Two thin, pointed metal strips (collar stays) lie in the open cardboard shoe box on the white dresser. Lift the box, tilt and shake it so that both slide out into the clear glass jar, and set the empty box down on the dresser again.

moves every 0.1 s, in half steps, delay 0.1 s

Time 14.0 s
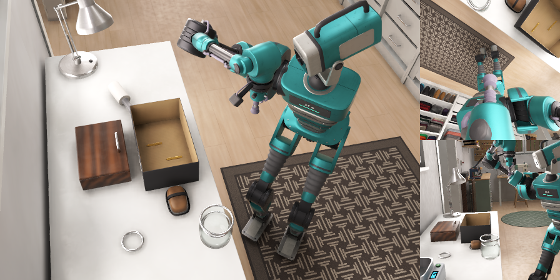C551 R536714448500600500413500550040e495694499

hold
R484506509500508500500
R461516520500518500500
R436530534500528500500
R416546543500538500500e457540573
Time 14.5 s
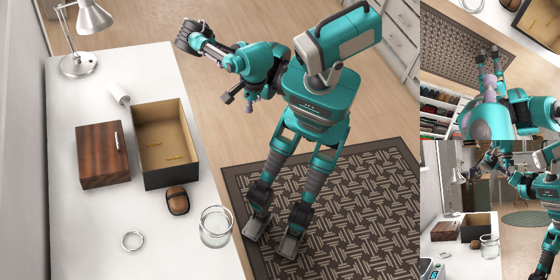C551 R527718452500600500421500561040e490698506

R408556548500544500500
R407562551500546500500
R410566549500546500500
R412570548500544500500
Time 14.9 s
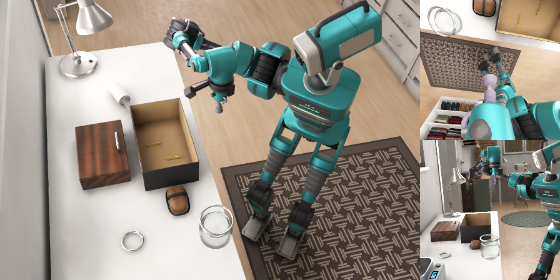C551 R507732463500600499446501584040e481711524

R413574545503544501500
R416576543503544501500
R420576541500544500500
R421580543500546500500
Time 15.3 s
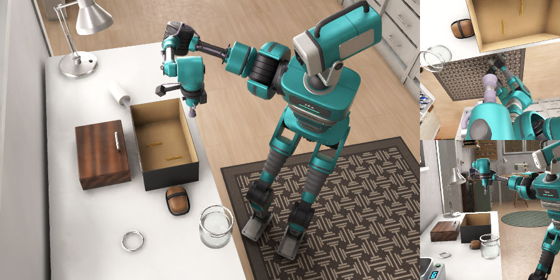C551 R488749473501600500478500598040e479726539

R423584542501546502500
R426586540499546503500
R430590538498546501500
R433594536500548500500
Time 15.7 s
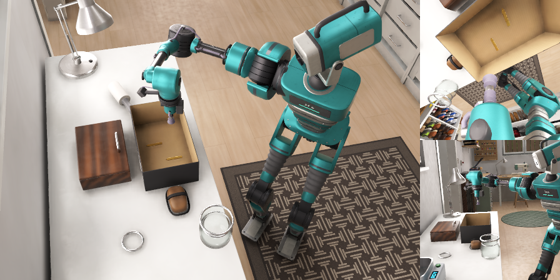C551 R471768482500600500514500599040e481737550

R445586529501544502500
R463570519501534502500
R481544511500522500500
R493516504
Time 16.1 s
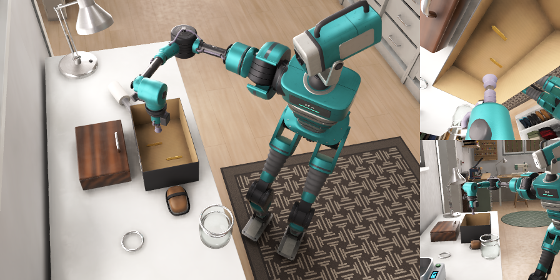C551 R462784487501600500540499592040e483740554

R498502501
hold
R502500499498500501460
R504526500
R507568501
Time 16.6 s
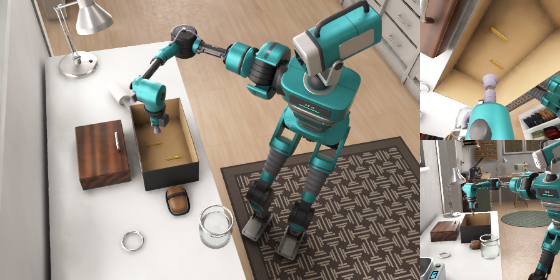C551 R462785487500600499541501591040e483740554

R504592500
R500596500501498502500
R500596500
R500596500
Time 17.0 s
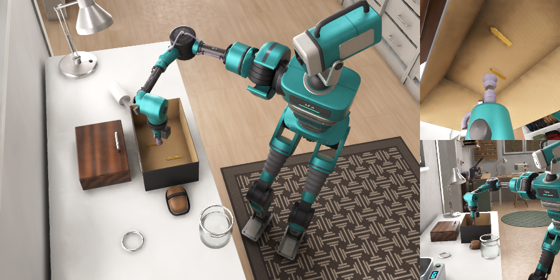C551 R463805487500600500540500592000e482741551

R500578500
R500546500
R500522500
R500512500
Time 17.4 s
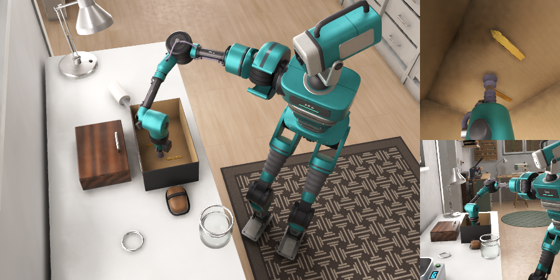C551 R463819487500600500540500592000e480742547

R500508500
hold
hold
R500492500
R500470500
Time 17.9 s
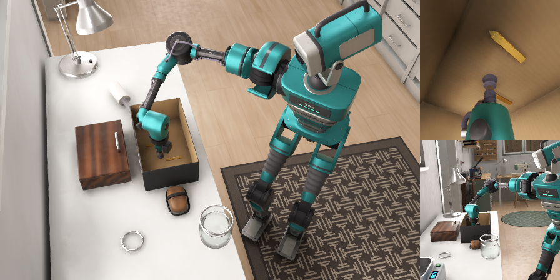C551 R463820487500600500540500592000e480742548

R500438500
R502416499
R500418500
R500432500
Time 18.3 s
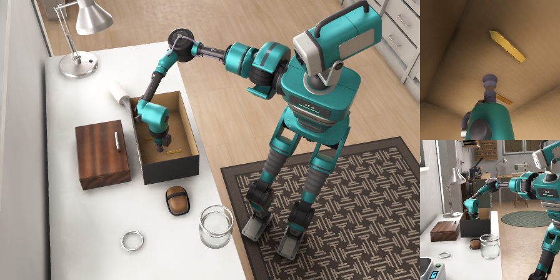C551 R463805487499600500540501592000e483741553

R500462500
R500488500
hold
hold
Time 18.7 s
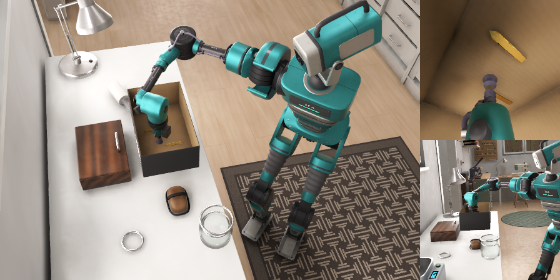C551 R463799487499600500540500592000e483741553

R499478494497500499500
R498452485496498500500
R497438463489492504500
R495434438482488508500
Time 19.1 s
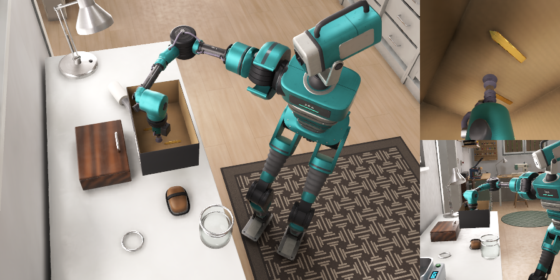C551 R463792484499600497538503592000e482740552

R498440423475486509500
R503446416473486509500
R510446416474486508500
R512444417476486507500e487478461
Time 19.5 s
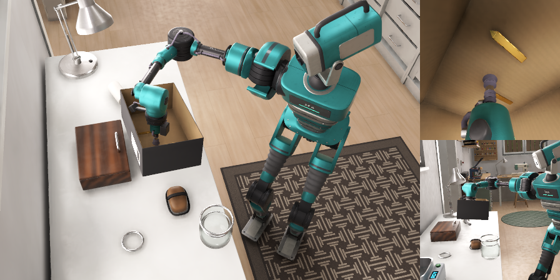C551 R463778467494597478528523593000e479737545

R516444419478488506500e488476459
R521444419477488504500
R523446420477488504500
R526446421477488504500
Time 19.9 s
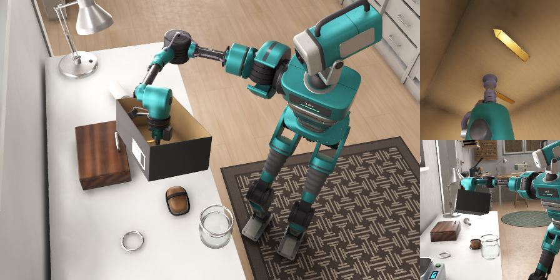C551 R467766449493592461517540590000e477732535

R532450419477488504500
R537452419477488504500
R541458419478488501500
R544464420478488501500
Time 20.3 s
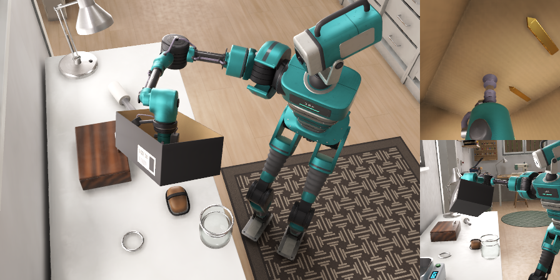C551 R475755431495583445508555583000e476729523

R548466419476486502500
R552468422476486502500
R556470424476486502500
R561472426474484503500
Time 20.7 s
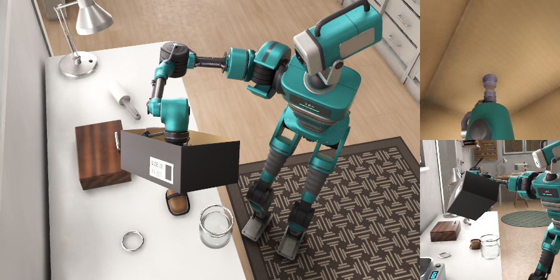C551 R486748413501572431499569572000e477728511

R566472430474482503500
R568474434474482503500
R571474434474482503500e515474454
R575478439474482503500e517474453
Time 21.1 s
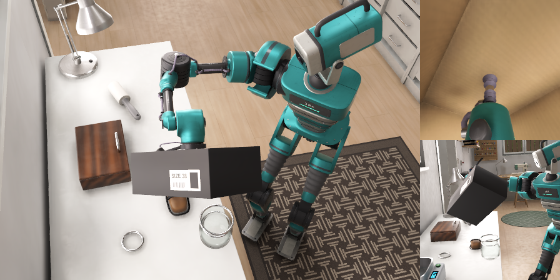C551 R501742397510557419488582556000e480726500

R578478444471482502500e517496453
R580482447471482502500
R582482453470482501500
R582486458469482499500
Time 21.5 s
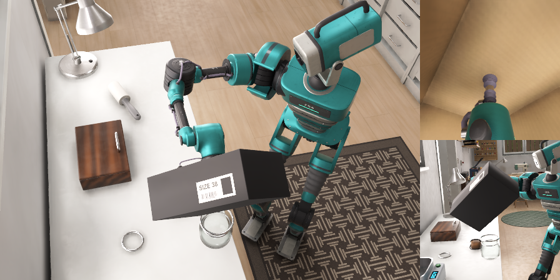C551 R519737384521539410480591535000e484727489

R578488467468482497500
R573490474469482495500
R560492484475486493500
R541496491483490494500
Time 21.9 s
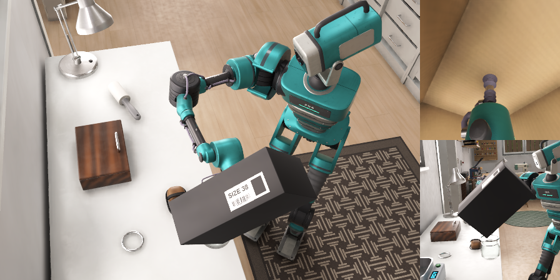C551 R535735377534517408480597511000e487732481

R520498498491494496500
R504500500
R500500500
hold
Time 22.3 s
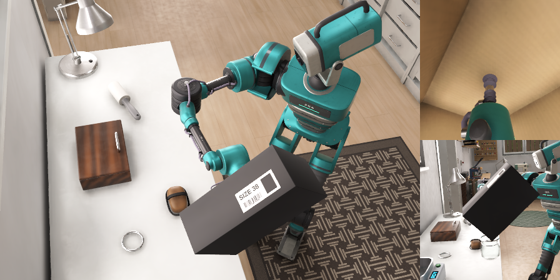C551 R539734376538510408482598504000e488734480

R499500503500500500500
R494502513492500498500
R487506526483498494500
R483508542476498491500
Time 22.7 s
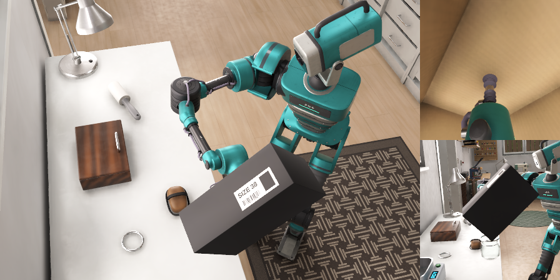C551 R538735379538503408484599497000e486736483

R480506553470500487500e478600547
R476498560466502485500e485606555
R471492562467502487500
R472492564465500488500e493562557
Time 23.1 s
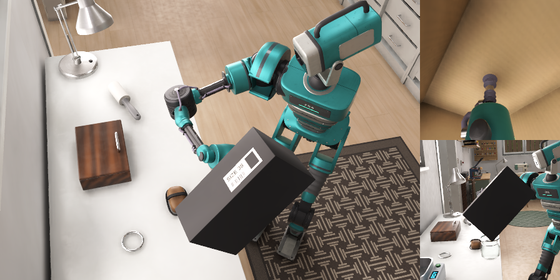C551 R533735392537478410494596474000e482756494

R472494564464500486500e495548556
R471494562464500486500e496538553
R475498565465500488500e499530551
R475504565467500487500
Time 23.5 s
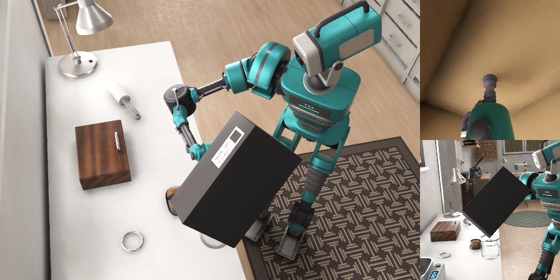C551 R527734407534451419504586449000e481765507

R475506561469500486500
R479512544479500491500
R489514525
R500500500
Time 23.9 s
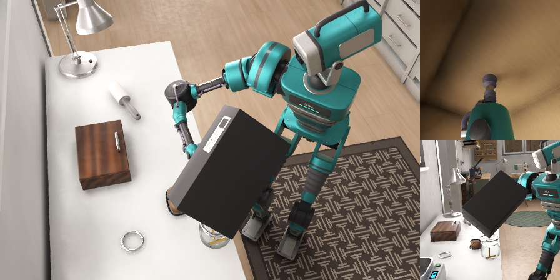C551 R522736417530437428509577437000e481768515

R507488484
R501498495
R495510512
R498502504
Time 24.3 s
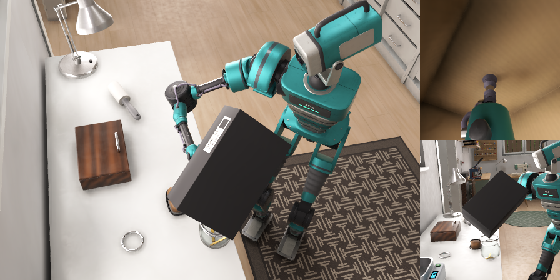C551 R523736417530437428509577437000e482768515

R505486485
R507488484
R501496495
hold
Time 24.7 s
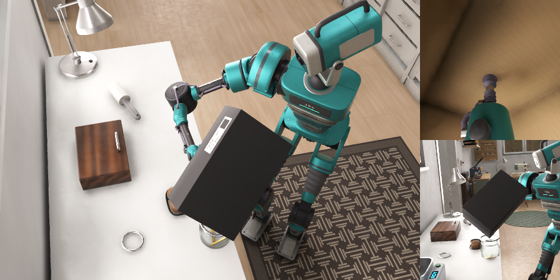C551 R523735415530437428509577437000e482769512

hold
R510494481509500504500
R518488460522500510500
R526486437536500514500
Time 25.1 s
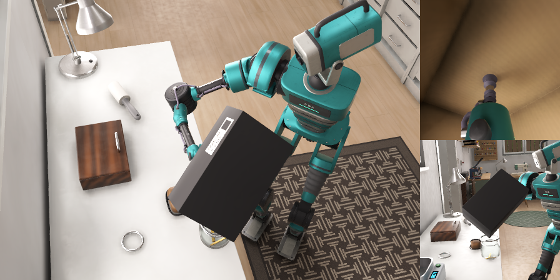C551 R525733410532444423506582443000e482767509

R532488419544500516500
R536496413545500518500
R537506415545500518500
R536510417545500518500
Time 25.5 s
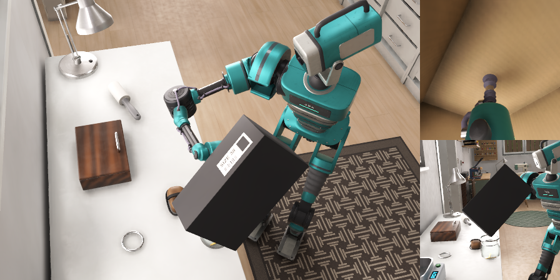C551 R533732392538476410495596473000e482755493

R533514424545500518500
R511512438545504518500e523372452
R483506459545510518500e522414469
R445508492545516514500e503450505
